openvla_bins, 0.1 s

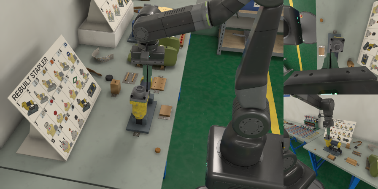R 20 -59 1125, -1 78 62, -100 -4 3, 3. Base. Camera 1673, 1 -78 -62

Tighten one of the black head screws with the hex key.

128 128 128 128 158 153 0 128 128 128
